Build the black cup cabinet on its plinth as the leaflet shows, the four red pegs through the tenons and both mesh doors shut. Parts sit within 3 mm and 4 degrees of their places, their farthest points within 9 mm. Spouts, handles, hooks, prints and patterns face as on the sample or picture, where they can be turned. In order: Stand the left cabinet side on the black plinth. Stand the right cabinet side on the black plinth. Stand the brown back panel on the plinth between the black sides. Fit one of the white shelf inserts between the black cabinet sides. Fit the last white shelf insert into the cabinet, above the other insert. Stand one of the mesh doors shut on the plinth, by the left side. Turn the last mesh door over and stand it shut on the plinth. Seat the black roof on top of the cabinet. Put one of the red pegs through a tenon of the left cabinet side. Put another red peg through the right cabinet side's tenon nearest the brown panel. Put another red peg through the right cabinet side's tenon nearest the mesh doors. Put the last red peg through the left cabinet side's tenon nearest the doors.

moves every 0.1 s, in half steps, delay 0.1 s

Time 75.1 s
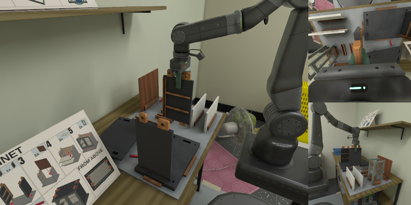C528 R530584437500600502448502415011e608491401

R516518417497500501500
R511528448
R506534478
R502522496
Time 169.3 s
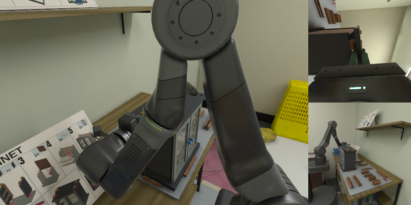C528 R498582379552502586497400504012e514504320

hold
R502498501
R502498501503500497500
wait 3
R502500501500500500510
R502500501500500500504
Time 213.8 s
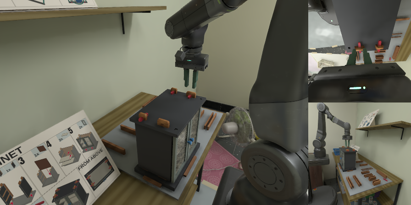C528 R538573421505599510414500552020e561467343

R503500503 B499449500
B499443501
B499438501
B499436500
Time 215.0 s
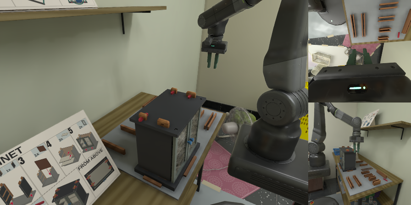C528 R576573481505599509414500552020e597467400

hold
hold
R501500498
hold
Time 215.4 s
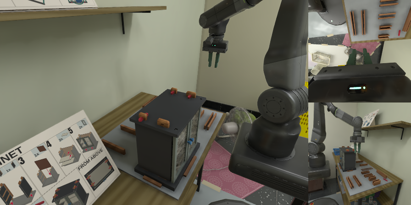C528 R576573482505599509414500551020e598467401

hold
hold
hold
R485514513499498502500
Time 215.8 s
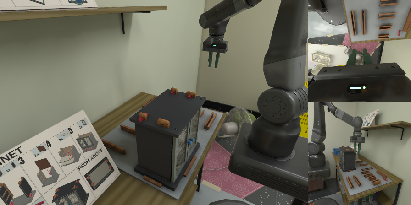C528 R577573482505599509414500552020e598467401

R466532531497498501500
R450548547495498502500
R438556557494496504500
R437560561494496504500
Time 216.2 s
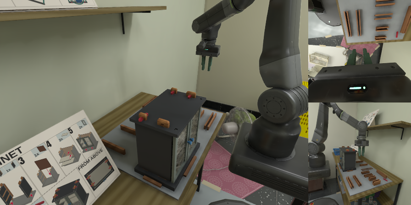C528 R568581490504600506413500550020e592470411

R437562561494496504500
R436562558494496504500
R436560558494494504500
R436560558494494504500
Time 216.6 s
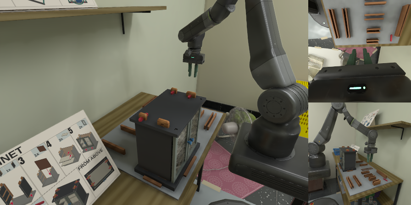C528 R552597506501600500411501546020e576483435

R437560559496496505500
R437560559496496505500
R437560559494496504500
R437560559494496504500
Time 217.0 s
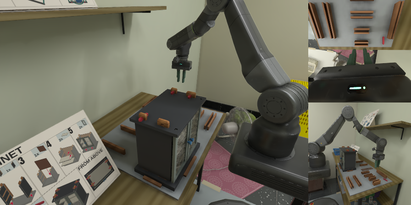C528 R537611520499600495410501543020e565500451

R437560559496496505500
R436560558496496505500
R436562556496496505500
R439564556496496505500
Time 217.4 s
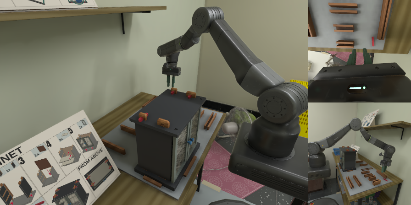C528 R523625533496599490409501541020e555522463

R443564551496496505500
R457558535497496503500
R475548517497496503500
R489524504
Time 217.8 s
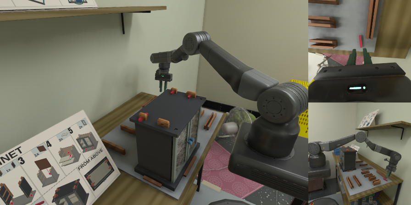C528 R513639542495599486407500538020e550544470

R498506499
hold
hold
hold
hold
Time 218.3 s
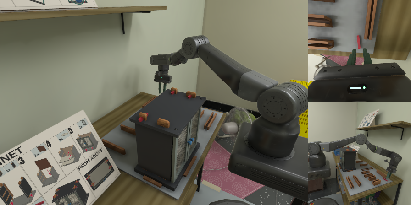C528 R513640542494599486407500537020e550545471

R502496496
hold
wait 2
R501516494502498501500
R500536491502496501500
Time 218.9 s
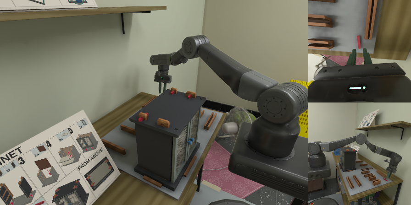C528 R513640542494599486407500537020e550545471

R500544491
R499540493
R500522496
hold
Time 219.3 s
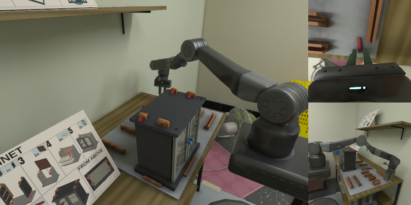C528 R513649540494599487407499536020e549550471

R502498496
R502498496501500498480
hold
R499498497500500500500
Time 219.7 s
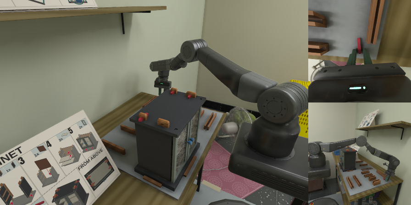C528 R513649540495599487407500536020e548550471

hold
hold
hold
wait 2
R503474499
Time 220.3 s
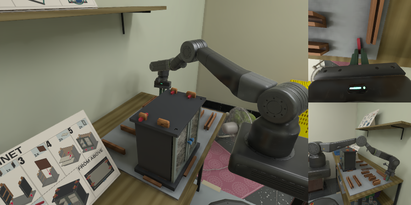C528 R513649540495599487407500536007e548550471

R503448495
R503434475
R500434452500502500500
R497434430
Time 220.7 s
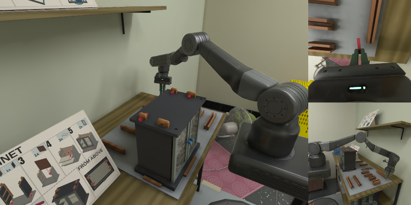C528 R513637535495599487407500536007e549536467

R495436416498502499500
R496440410498504499500
R494442409
R494442409500504500500
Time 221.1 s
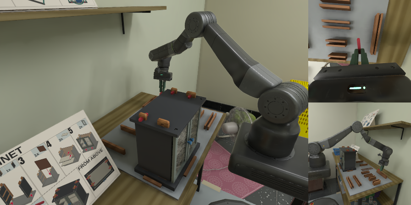C528 R512625519494599487408500538007e550520458

R495444407
R496444408498502499500
R495444407498502499500
R495444407500504500500
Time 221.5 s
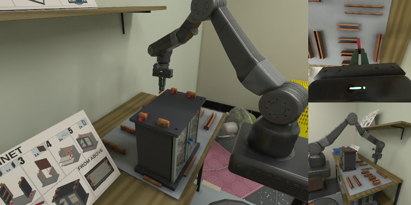C528 R510612496494599487409500540007e553498440

R495444407500504500500
R495444407
R496446408498502499500
R496446408498504499500
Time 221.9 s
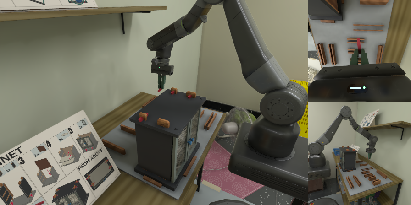C528 R509600476494599487410500543007e559486424

R496444408
R496444408500502500500
R496446408500504500500
R497448406
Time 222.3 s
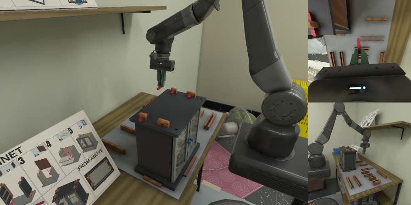C528 R508588455494599487411500545007e567476409

R498452404500502500500
R503460402500504500500
R509470400
R514480398497502501500
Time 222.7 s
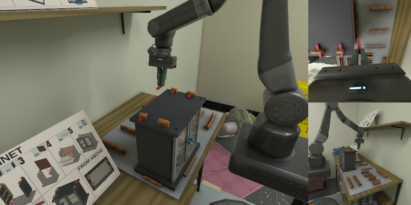C528 R508580436494599488412500547007e574472399

R517488396497502501500
R519492397500504500500
R519494397
R517496396498502499500
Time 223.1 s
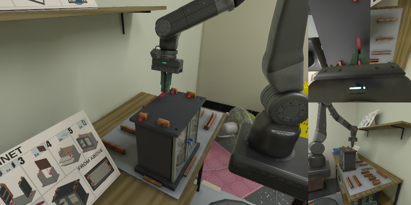C528 R512577413493599488413500549007e585468390

R519498397497502501500
R517504397499504502500
R514512403
R506524430498502499500
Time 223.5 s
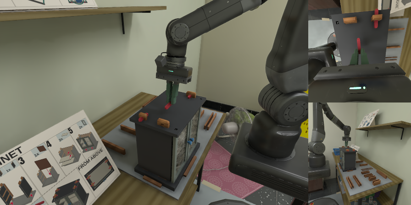C528 R515578390492599489414499551007e594466384

R500534458
R497524483
hold
hold
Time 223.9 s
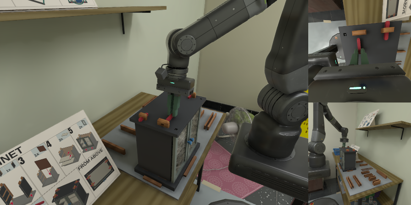C528 R516583382493599488414500552007e591466382

hold
R502500501
R497502497
R487504490
R482506483
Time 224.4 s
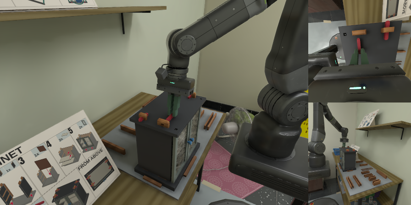C528 R515583382493599488414500552007e591466382

R482502476
R484500473
R486500474
R490500480
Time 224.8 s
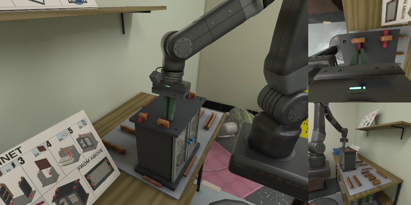C528 R511584376493599488414500552007e587467380

hold
hold
R502500501
hold
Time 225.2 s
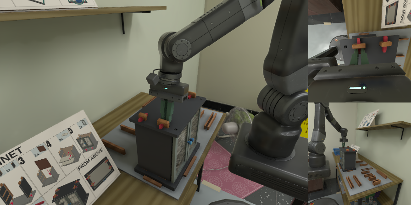C528 R510584374493599488414500552007e586467379

hold
hold
R503502503
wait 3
R500502500
hold
hold
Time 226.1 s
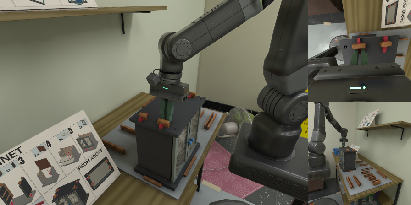C528 R510584374493599488414500552007e586467380

R500502500500500500513
hold
hold
hold
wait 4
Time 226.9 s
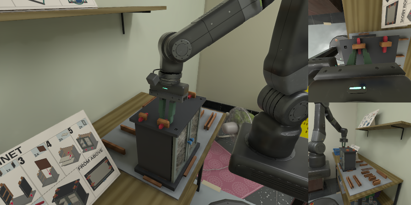C528 R510584374493599487414500552020e586467379

R502494501
R503474503
R504454506
R504444506
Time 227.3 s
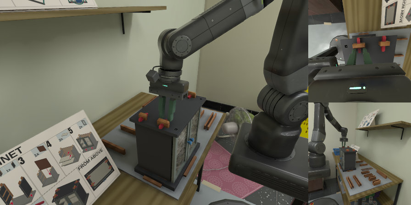C528 R510579375493599488414500552020e589467380

R504442502
R502438501
R502438501
R502448501
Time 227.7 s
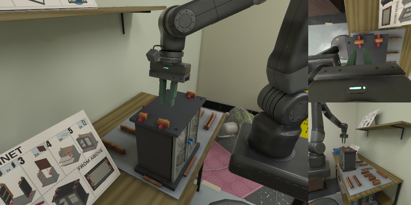C528 R510566375492599488414500552020e597466382

R502462501
R500480500
hold
hold
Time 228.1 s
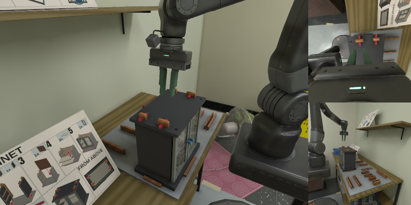C528 R510560375493599488414500552020e600465382

hold
hold
hold
hold
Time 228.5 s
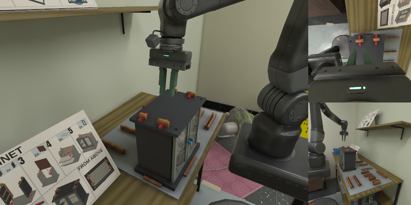C528 R510560375493599488414500552020e599465382

hold
hold
hold
hold
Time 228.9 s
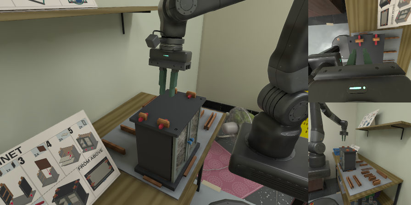C528 R510560375493599488414500552020e599465382

done
